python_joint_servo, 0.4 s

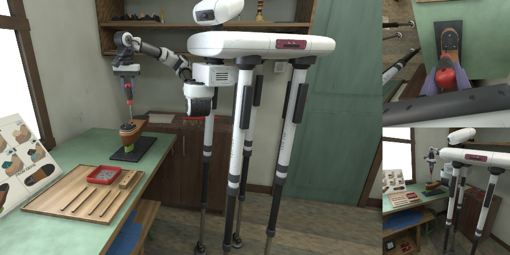R joints 96 112 -57 119 -55 107 -38, 528 -170 330, -2 -3 -100, 95 -31 -1, 31. Torso joints 656. Base. Camera 567 874 521, -30 -89 -35, -95 31 2
arm.servo_j([1.683, 1.951, -0.996, 2.070, -0.961, 1.873, -0.668])
arm.gripper.move(0.031)
torso.move(0.656)
base.move(0.000, 0.000, 0.000)

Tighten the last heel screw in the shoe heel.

arm.servo_j([1.693, 1.961, -1.017, 2.063, -0.932, 1.860, 0.333])
arm.gripper.move(0.022)
